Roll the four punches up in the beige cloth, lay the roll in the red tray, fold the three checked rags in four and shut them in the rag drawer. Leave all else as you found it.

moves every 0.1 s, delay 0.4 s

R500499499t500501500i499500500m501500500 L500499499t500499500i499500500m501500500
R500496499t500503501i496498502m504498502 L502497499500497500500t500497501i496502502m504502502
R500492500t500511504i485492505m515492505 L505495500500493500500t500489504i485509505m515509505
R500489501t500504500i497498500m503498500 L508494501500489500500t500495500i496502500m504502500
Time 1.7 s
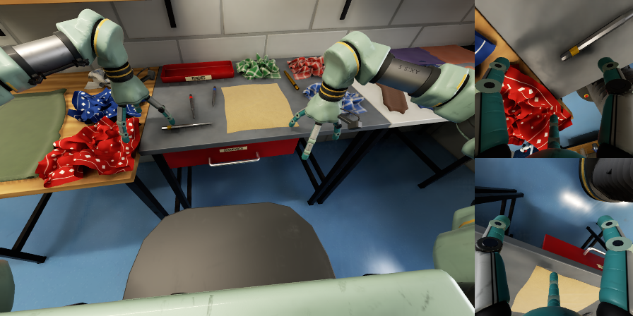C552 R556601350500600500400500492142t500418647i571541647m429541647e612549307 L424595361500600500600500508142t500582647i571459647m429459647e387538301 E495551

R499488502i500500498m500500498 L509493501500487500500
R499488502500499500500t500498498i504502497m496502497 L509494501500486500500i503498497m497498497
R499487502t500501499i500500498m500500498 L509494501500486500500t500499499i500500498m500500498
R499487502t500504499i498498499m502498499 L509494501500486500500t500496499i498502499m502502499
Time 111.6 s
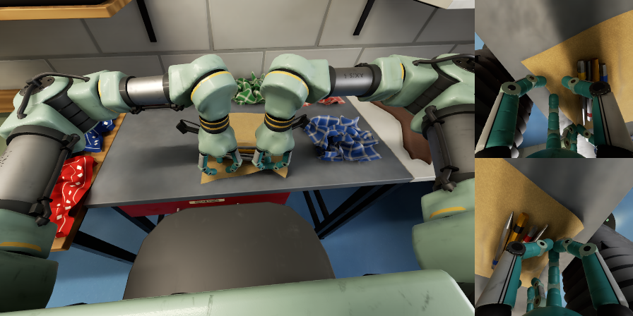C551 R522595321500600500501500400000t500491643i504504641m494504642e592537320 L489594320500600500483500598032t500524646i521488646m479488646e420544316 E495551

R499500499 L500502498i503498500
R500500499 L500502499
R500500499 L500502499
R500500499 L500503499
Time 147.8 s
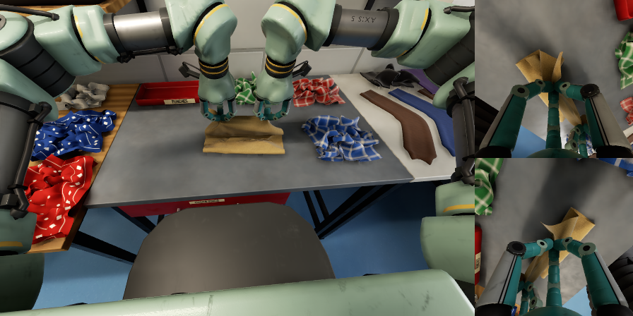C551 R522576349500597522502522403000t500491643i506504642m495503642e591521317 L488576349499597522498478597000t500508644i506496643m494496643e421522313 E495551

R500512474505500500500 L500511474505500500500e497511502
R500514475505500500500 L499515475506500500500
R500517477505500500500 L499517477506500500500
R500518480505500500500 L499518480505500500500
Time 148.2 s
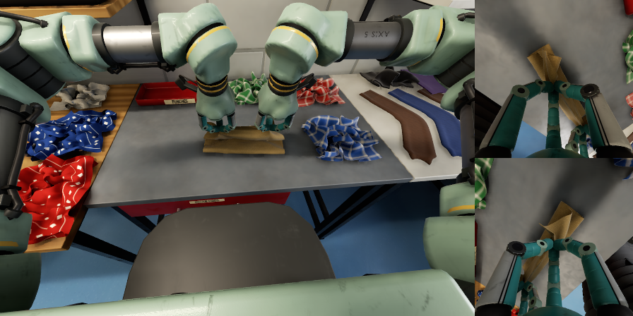C551 R523578340499596529502529404000t500490643i506504642m495503642e593522317 L488578340499596528498472596000t500508644i506496643m494496643e419523313 E495551

R500518483505500500500 L500518482504500500500
R500516486504500500500 L500516486504500500500
R500514488503500500500 L500514488
R500512490503500500500 L500512490503500500500
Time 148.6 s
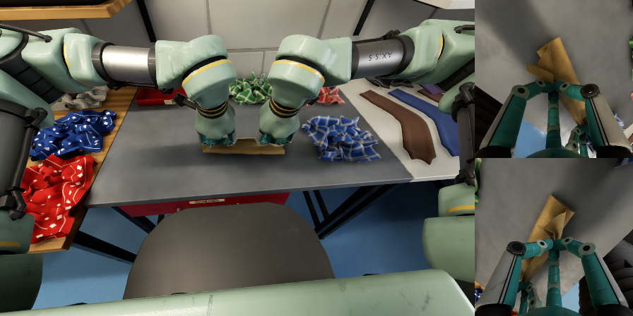C551 R523583332499594535502535406000t500490643i506504642m495503643e593524318 L488584332499594535498465594000t500508644i506496643m494496643e419527314 E495551

R500511491503500500500 L500511491503500500500
R500511492 L499511492
R500510493502500500500 L499510493502500500500
R500509495502500500500 L499509495502500500500
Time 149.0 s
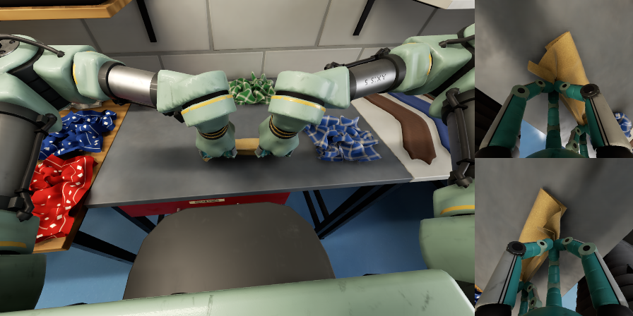C551 R523589328499592539502539408000t500490643i506504642m495503643e591527319 L488589328499592539498461592000t500508644i506496643m494496643e420530315 E495551

R500507496 L500508496
R500505497
hold
hold
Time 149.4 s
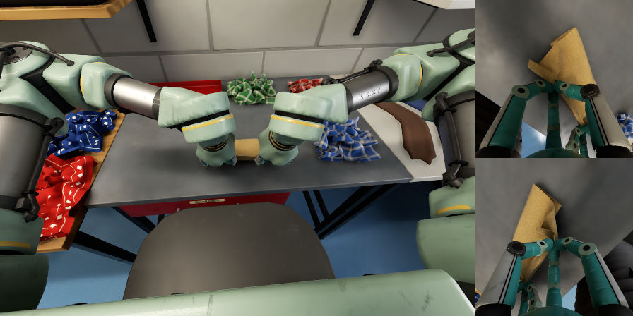C551 R523593326499591541502541409000t500490643i506504642m495503643e590529320 L488593326499591541498459591000t500508644i506496643m494496643e421532316 E495551

L499499499
hold
hold
hold
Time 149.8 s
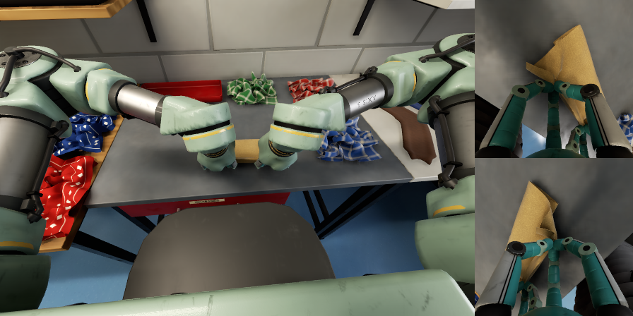C551 R523595325499591542502542409000t500490643i506504642m495503643e589530320 L488595325499591542498458591000t500508644i506495643m494496643e421533316 E495551

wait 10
R500500499499500500500 L499500498499500500500
R500501498497500500500 L499502498497500500500
R499503498496500500500 L499503497496500500500
R499503498495500500500 L499503497496500500500
R500503498495501500500 L499503497495500500500
R500503498495501500500 L499503497496500500500
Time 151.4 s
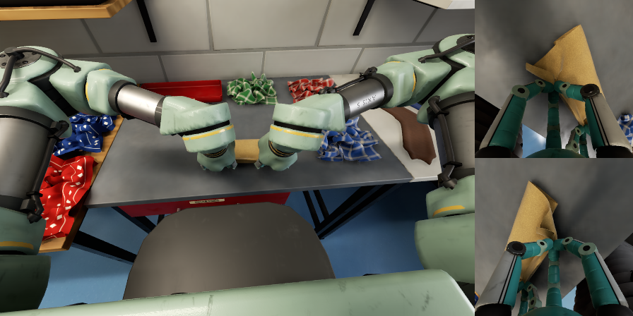C551 R523595325499591541502541409000t500490643i506504642m495503643e590530320 L488595325499591541498459591000t500508644i506495643m494496643e421533316 E495551

R500502498 L499502498497500500500
hold
hold
hold
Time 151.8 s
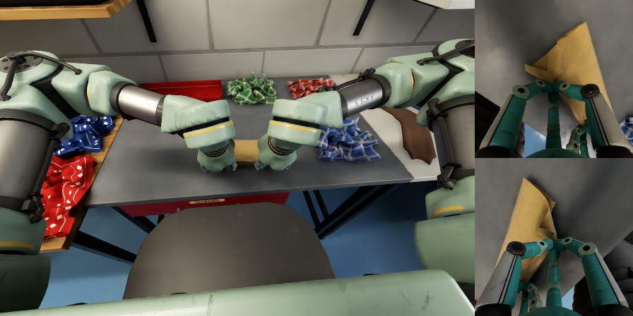C551 R523597325499593536502536407000t500490643i506504642m495503643e591532320 L488597324500593536498464593000t500508644i506496643m494496643e420535316 E495551

Rt500521487
R500498498500500499500t500514492i482490487m517490487 L500498498t500486491i482512486m519512485
Rt500501499i498499498m501499498 Lt500500499i498502498m503502497
R500498497t500492503i509505504m490506504 L500498497499500501500t500509503i509496503m492496503
R500498496t500486503i515508504m484509504 L499498496t500515503i515493503m485493503
R500498496t500489503i513507504m487507504 L500498496t500511503i512494504m487494504
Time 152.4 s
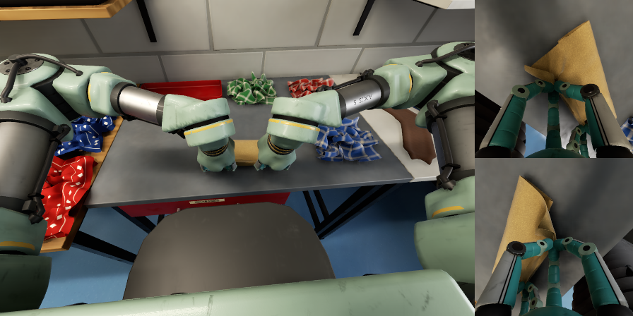C551 R523597325499594535501535406000t500490643i506504642m495503643e591533320 L488597324500594535498465594000t500508644i506495643m494496643e420535316 E495551

R500498495499499500500t500492501i509505502m491505502 L500498495499500500500t500508501i509495502m490495502
R500498493m496502500 L500498493
R500499491498500500500 L500499491498500500500
R500499489497500499500t500499500m498501500 L500499489497500500500t500502500i502499500
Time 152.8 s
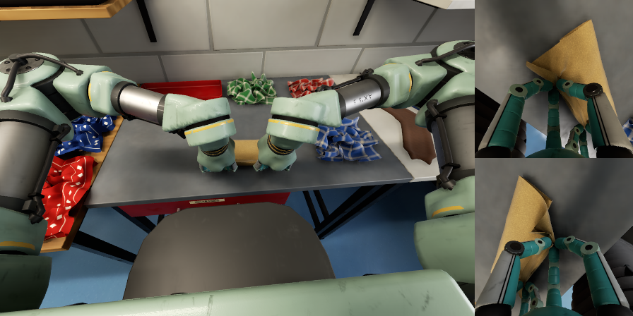C551 R523597324500594534502534406020t500481646i515509646m485509646e590532321 L488597323499594534498466594019t500519646i515491646m485492646e421535316 E495551

R500499489496500499500t500499500i501501500 L500499489496500500500t500501500m499499500
R499498489496500500500t500499500i502501500 L500498489496500499500t500501500i502499500
R499498491495500500500t500499500m499501500 L500498491495500499500t500501500
R500498493495500500500t500496500i503502500m497502500 L500498493495500500500t500503500i503498500m497498500
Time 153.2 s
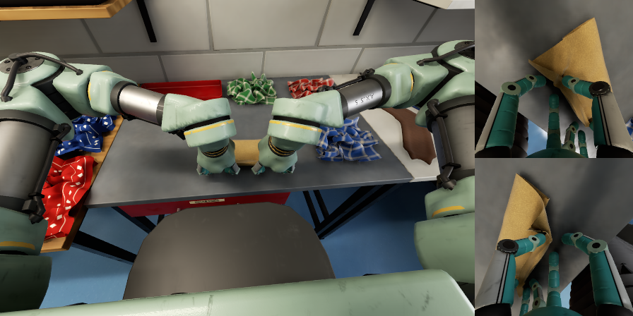C551 R523597322500594533502533406032t500476647i521512647m479512647e590532321 L488597321499594533498467594032t500524647i521488647m479488647e421535316 E495551

R500496497494500500500m497502500 L500496497494500500500t500503500
R500494499492500500500i503502500m497502500 L500494499493500500500t500503500
R500490502491500500500t500496500i504502500m496502500 L499489502491500500500t500504500i504498500m496498500
R499486503489500500500 L499486503489500500500i503499500m497498500
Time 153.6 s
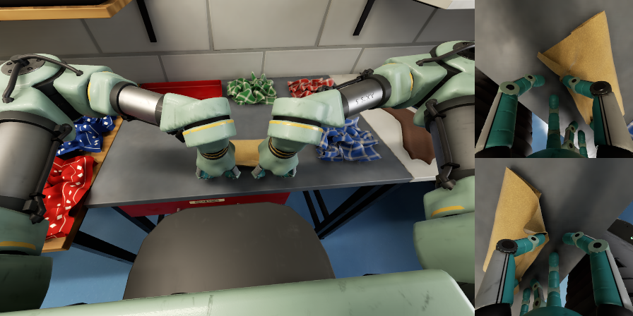C551 R523597319500596528502528404035t500475647i522513647m478513647e590533321 L488597318499596528498472596035t500526647i522487647m478487647e421536316 E495551

R499482504488500500500t500495500i505503500m495503500 L499482504488500499500t500506500i505497500m495497500
R499480505487500500500t500497500i503502500m497502500 L500481505487500499500t500503500i503499500m497498500
R499481506487500500500t500494500i505503500m495503500 L500481506487500499500t500506500i505497500m495497500
R500482507488500500500t500497500i503502500m497502500 L500482507488500500500t500503500i503498500m497499500
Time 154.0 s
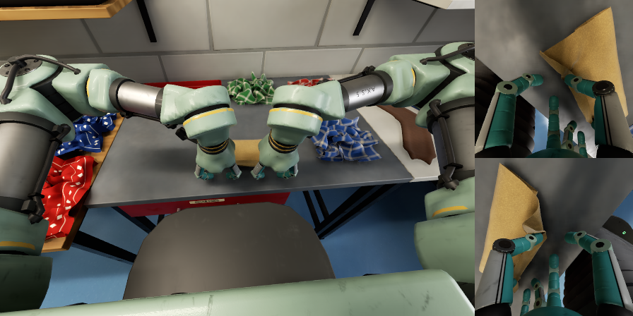C551 R523595319500598520502520402044t500470647i526515647m474515647e592532320 L488595318499598520498480598043t500530647i526485647m474485647e420535316 E495551

R500485508489500500500t500495500i504503500m496502500 L499485509489500500500t500505500i505497500m495497500
R500487510490500500500 L499487510490500500500t500502500i503498500m497498500
R499489513490500500500t500496500i504502500m496502500 L499489513490500499500t500504500i504498500m496498500
R499490515490500500500t500497500 L500490515490500499500
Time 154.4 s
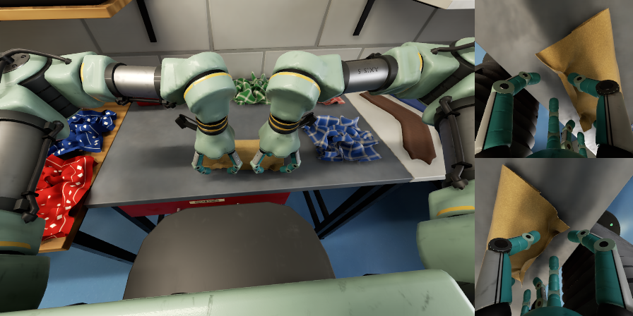C551 R523589320500600505502505400055t500464647i531518647m469518647e593530319 L488589319500600505498495600054t500536647i530483647m470482647e419533315 E495551

R499490518491500499500t500496500i503502500m496502500 L499491518491500500500t500504500i503498500m497498500
R499491520491500499500i503502500m497502500 L499491520491500500500
R499492522492500500500t500497500i503502500m497502500 L499492522492500500500t500504500i504498500m497498500
R499494522492500500500t500498500 L499493522492500500500
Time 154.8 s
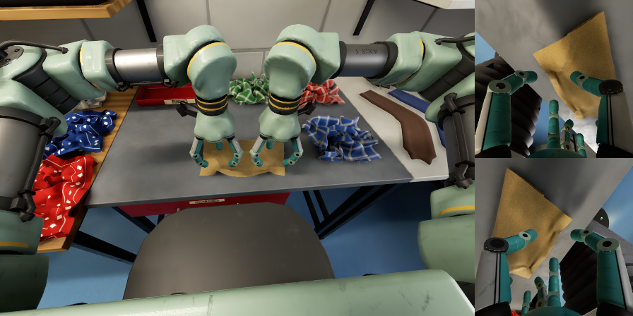C551 R523585324500600493502493400064t500460647i534520647m466520647e592529319 L488585323500600493498507600063t500540647i534480647m466480647e419532315 E495551

R499495516 L500495516
L500497509
hold
R500498500500500500500
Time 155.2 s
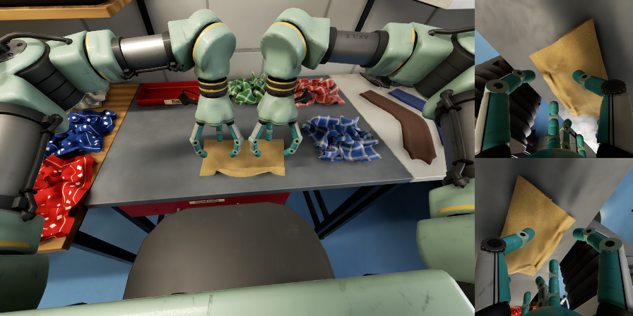C551 R523583330501599483502483402071t500456647i538522647m462522647e589527320 L488583329500598483498517598071t500544647i538478647m463478647e423529316 E495551

hold
hold
hold
R512493496503500500500t500501500i499499500m501500500 L501499500501500499500t500502500i502499500m498499500
